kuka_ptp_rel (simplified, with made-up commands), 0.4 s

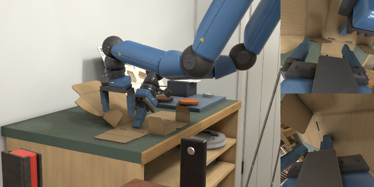R joints -19 19 67 35 -75 13, 525 67 16, 1 59 -80, 0 -80 -59, 0. L joints -8 23 78 10 -98 -81, 576 111 73, 3 -17 -98, -100 0 -3, 94. Torso joints 801. Base. Camera -188 1291 371, 49 -86 -17, -87 -50 1

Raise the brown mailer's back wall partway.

R: PTP_REL {A1 0.03, A2 0.26, A3 -0.50, A4 0.04, A5 0.12, A6 -0.12}
L: PTP_REL {A1 -0.47, A2 -5.81, A3 8.72, A4 0.11, A5 -2.86, A6 1.00}
L: GRIP(93.4)
